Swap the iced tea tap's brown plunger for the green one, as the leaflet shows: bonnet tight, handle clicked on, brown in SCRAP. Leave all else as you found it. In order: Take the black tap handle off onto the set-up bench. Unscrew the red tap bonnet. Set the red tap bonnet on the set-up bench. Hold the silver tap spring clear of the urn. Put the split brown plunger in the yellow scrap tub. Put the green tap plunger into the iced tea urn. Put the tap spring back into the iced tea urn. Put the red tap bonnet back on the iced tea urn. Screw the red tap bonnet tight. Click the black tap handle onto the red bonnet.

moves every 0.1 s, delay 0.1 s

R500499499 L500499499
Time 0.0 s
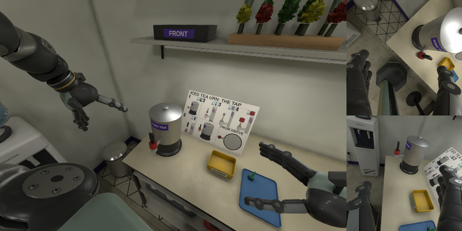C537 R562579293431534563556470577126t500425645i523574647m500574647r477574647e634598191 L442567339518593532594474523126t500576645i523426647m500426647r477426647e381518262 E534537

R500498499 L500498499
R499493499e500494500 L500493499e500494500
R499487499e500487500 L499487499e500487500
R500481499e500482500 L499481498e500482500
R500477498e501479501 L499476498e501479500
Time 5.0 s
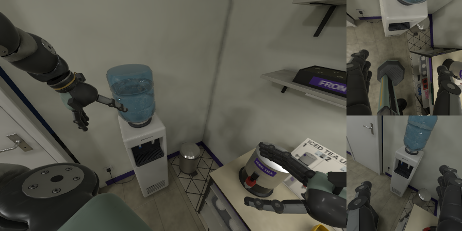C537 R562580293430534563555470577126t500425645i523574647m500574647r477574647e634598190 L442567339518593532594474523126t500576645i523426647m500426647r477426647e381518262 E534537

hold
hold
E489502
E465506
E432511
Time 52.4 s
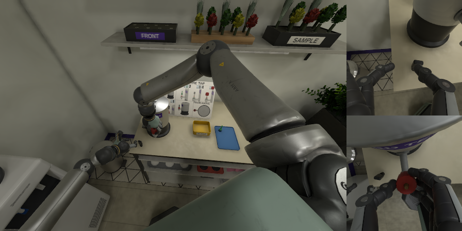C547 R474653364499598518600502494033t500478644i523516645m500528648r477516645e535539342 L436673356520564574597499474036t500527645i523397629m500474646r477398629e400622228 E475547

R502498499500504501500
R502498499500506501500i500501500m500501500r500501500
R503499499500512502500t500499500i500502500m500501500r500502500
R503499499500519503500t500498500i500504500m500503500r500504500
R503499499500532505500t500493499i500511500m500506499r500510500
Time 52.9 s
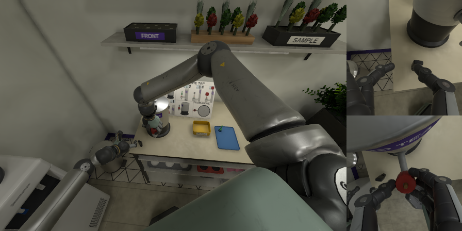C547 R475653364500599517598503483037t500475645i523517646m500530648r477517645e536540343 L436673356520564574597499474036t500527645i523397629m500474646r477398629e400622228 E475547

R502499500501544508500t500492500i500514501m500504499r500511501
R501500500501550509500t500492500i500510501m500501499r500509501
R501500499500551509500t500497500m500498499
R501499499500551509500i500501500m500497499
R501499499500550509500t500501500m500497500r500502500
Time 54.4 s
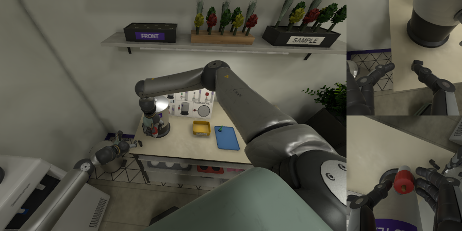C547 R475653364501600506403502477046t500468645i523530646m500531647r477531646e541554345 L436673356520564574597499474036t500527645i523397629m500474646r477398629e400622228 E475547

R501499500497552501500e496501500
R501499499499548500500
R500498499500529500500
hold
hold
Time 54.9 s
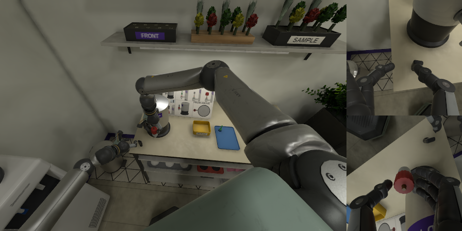C547 R475652364500600500417501556046t500468645i523530646m500531647r477531646e541554345 L436673356520564574597499474036t500527645i523397629m500474646r477398629e400622228 E475547

R501499499500500500500
hold
R501500499t500501500i500498500m500498500r500499500
R503501498t500505500i500495500m500494500r500495500
R504501498501500501500t500508500i500492500m500491500r500492500
R503500498t500511500i500495500m500495500r500490500
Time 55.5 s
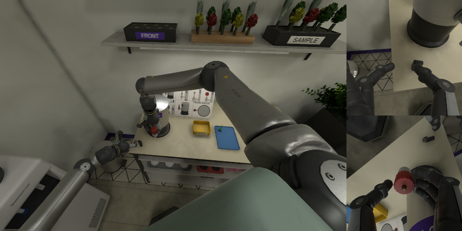C547 R475653364500600500418501557043t500469645i523529646m500529647r477529646e541554345 L436673356520564574597499474036t500527645i523397629m500474646r477398629e400622228 E475547

Rt500504500i500495500m500500499r500496500
R501500499500499500500t500504500i500495500m500500499r500496500e495496500
R501500499500497500500i500499500m500495499r500501500e496497499
R501499499500493500500t500507498i500498499m500491499r500498499
R501499499500486500500t500512496i500496498m500489498r500495499
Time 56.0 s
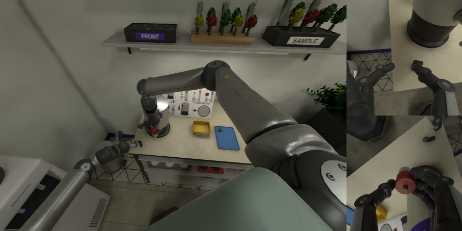C547 R476654364499600500416499554035t500476645i523521646m500528647r477521646e542554345 L436673356520564574597499474036t500527645i523397629m500474646r477398629e400623228 E475547

R501499500500471500500t500513496
R501499500500457500500t500513496i500496499m500488497r500495499
R500499500500451500500i500497500m500487497e492488498
R500499500500450500500
R500499500500450500500t500512496i500498500m500485497r500497500
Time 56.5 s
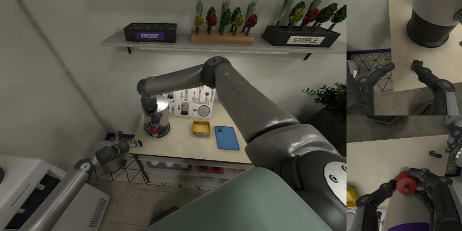C547 R476653364500600500400500499033t500478644i523517645m500528647r477516645e540550345 L436673356520564574597499474036t500527645i523397629m500474646r477398629e400622228 E475547

R500499500500449500500e491487497
R500499499500450500500
R500499499500453500500
R500498499500471500500
R500497498500490500500
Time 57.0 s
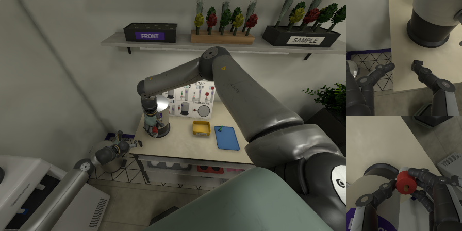C547 R476653365499600501441500419032t500478644i523516645m500528647r477515646e537543343 L436673356520564574597499474036t500527645i523397629m500474646r477398629e400622228 E475547

R501497498
hold
hold
hold
R501494500
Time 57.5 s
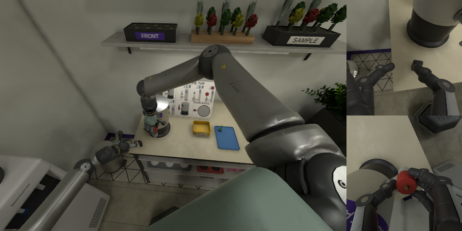C547 R475652365499600500449500414032t500478644i523516645m500528648r477515646e537542343 L436673356520564574597499474036t500527645i523397629m500474646r477398629e400622228 E475547

R501488500
R501480499
R501475499e500484497
R501473498
R503475498
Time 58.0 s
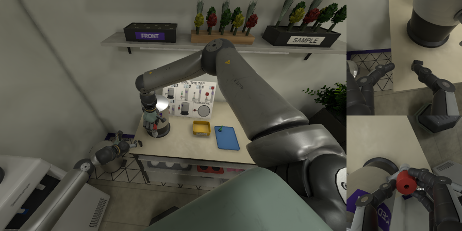C547 R476645365499600500448500414032t500478644i523516645m500528648r477515646e539537343 L436673356520564574597499474036t500527645i523397629m500474646r477398629e400622228 E475547

R517483494
R531493491
R538509496499495500500
R537524502499490500500
R534533506500488500500e523524507
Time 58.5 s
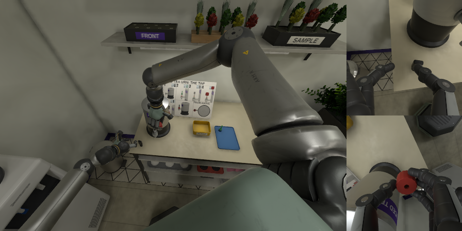C547 R488641363499600500453500412032t500478644i523516645m500528648r477515646e552533344 L436673356520564574597499474036t500527645i523397629m500474646r477398629e400622228 E475547

R534537508500487499500e521527506
R534538510500486500500e521529504
R533538509500486500500e522533503
R533537509500487500500e522532502
R533537509500487500500e517527501
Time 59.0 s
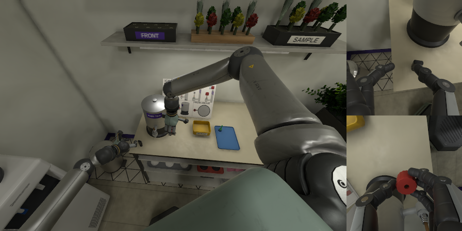C547 R505659368500600500474500403032t500478644i523516645m500528648r477515646e563546346 L436673356520564574597499474036t500527645i523397629m500474646r477398629e400622228 E475547

R531536508500487500500e514527499
R526534507500488500500e510525498
R517533504501492500500e501522499
R509532501
R503525500
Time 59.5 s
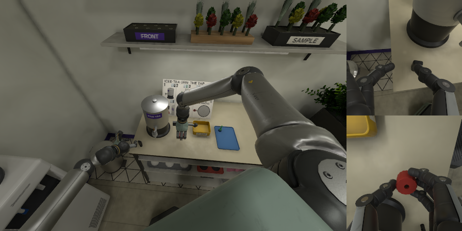C547 R519680373500600499495499400032t500478644i523516645m500528648r477515646e570560345 L436673356520564574597499474036t500527645i523397629m500474646r477398629e399622228 E475547

R501516499e498518498
R500507499e501514498
hold
hold
hold
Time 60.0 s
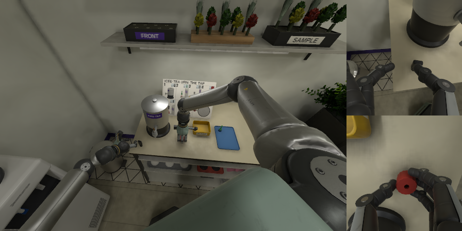C547 R520688373500600500496500400032t500478644i523516645m500528648r477515646e569567345 L436673356520564574597499474036t500527645i523397629m500474646r477398629e400622228 E475547

hold
hold
R500499498
R499499498
hold
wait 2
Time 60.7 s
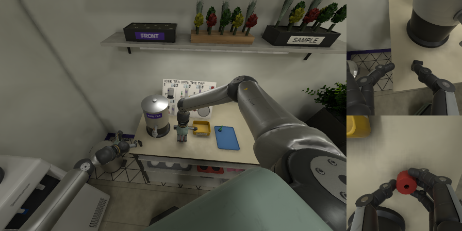C547 R520688373500600500496500400032t500478644i523516645m500528648r477515646e569567345 L436673356520564574597499474036t500527645i523397629m500474646r477398629e400622228 E475547

R500500499
R500502499
R500503499t500511496i500498499r500498498
R500504499
R500504499
R500503498
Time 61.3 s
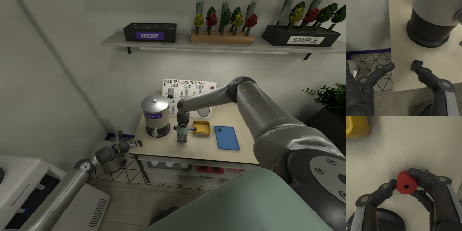C547 R519690373500600500496500400032t500478644i523516645m500528648r477515645e569568345 L436673356520564574597499474036t500527645i523397629m500474646r477398629e400622228 E475547

R500503499
R500499499
hold
hold
hold
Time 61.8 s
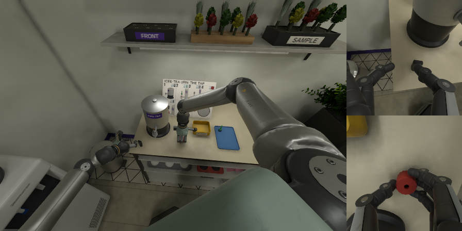C547 R519690373500600500496500400032t500478644i523515645m500528647r477515644e568569345 L436673356520564574597499474036t500527645i523397629m500474646r477398629e400622228 E475547

hold
hold
Rt500510497m500487497r500499500 Lt500498500
R501499499t500504499i500499500m500495499r500499500 Lt500497500m500503501
Rt500499500i500501500m500501500r500501500 Lt500494498i500501501m500508498r500501501
Lt500499500i500499500m500500501r500499500
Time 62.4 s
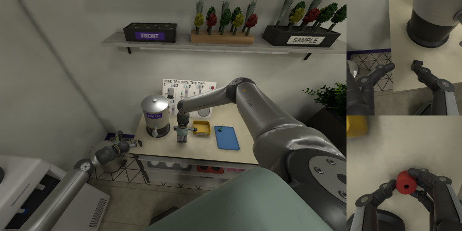C547 R520690373500600500496500400034t500478644i523516645m500529648r477515645e568569345 L436673356520564574597499474033t500526645i523397629m500475647r477398629e400622228 E475547

Rt500499500i500501500r500501500 Lm500501500
Rt500499500i500501500m500501500r500501500
Rt500498500i500503500m500502500r500503500
Rt500493500i500510501m500506500r500510501
Rt500492500i500513501m500506499r500514501
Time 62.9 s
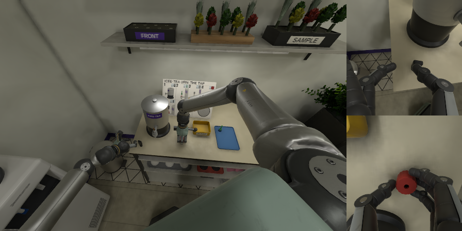C547 R520690373500600500496500400038t500475645i523518645m500531648r477518645e568569345 L436673356520564574597499474030t500525645i523398630m500477646r477399630e400622228 E475547

Rm500503499r500511501
Ri500506501m500499499r500507501
Rm500497500
Rm500497500
R500494499i500501500m500497500 L506494499500499500500
R500487499 L514487498499497500500
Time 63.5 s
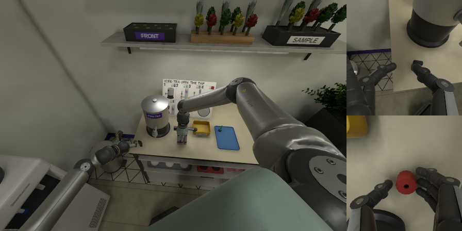C547 R520690373500600500496500400047t500468645i523530647m500533647r477530646e568569345 L436673356520564574597499474030t500525645i523398630m500477646r477399630e400622228 E475547

R500479499 L524479498499495500500
R501473499 L531473497499494501500
R499470504503494499500 L535470497498493501500
R497469511506486498500 L536469498498492500500e517506517
R495471516510479496500 L534469498498493500500e519505520
